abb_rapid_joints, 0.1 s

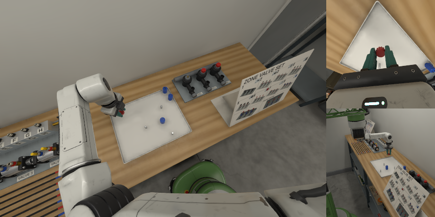R joints -78 64 90 80 -64 -85 129, 764 269 106, 1 0 -100, 74 -67 0, 27. Torso joints 594. Base. Head -28 68. Camera 492 169 629, 33 -18 -93, -47 -88 0
MoveAbsJ [-77.6,64.2,90.2,79.9,-64.3,-85.2,128.7], vmax, fine, tool0;
g_MoveTo 26.7;
Set_torso [593.8];
Set_base [0.0,0.0,0.0];
Set_head [-28.0,68.0];

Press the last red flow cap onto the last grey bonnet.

MoveAbsJ [-74.6,64.5,91.2,86.1,-64.5,-87.2,119.7], vmax, fine, tool0;
g_MoveTo 0.7;
Set_torso [592.9];
Set_head [-28.1,67.9];
